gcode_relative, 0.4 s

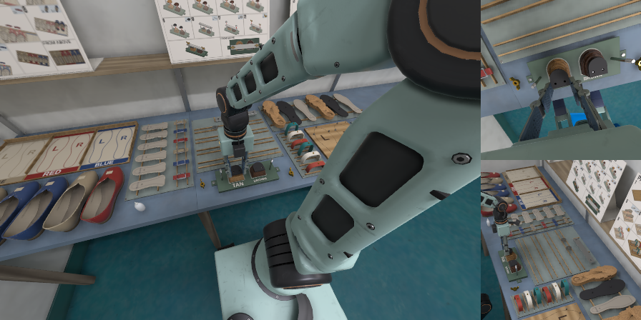R 336 43 77, 0 0 -100, 1 -100 0, 41. Base. Camera -5 116 552, 62 -16 -77, -25 -97 0

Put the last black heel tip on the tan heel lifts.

G91 G1 X0.3 Y1.1 Z-7.6 A0.0 B-2.0 C0.0 S31.4
